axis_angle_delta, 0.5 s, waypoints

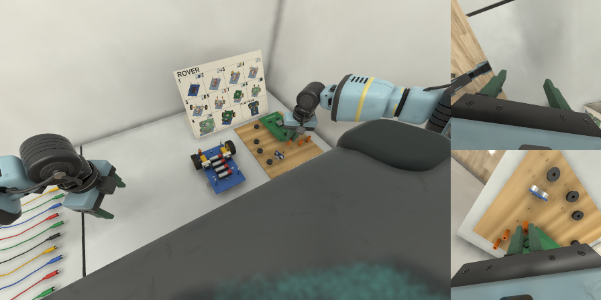R 419 -488 831, 0 0 -100, 56 83 0, 12. L 432 163 912, 1 0 -100, 88 -47 1, 78. Base. Camera 142 -34 1372, 52 -27 -81, -46 -89 0

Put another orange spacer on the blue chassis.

right position: 7.9 16.3 5.6; rotation: 0.01 -0.01 -1.00 34.5; gripper: 0.0
left position: 0.0 0.0 0.0
base: 0.0 0.0 0.0
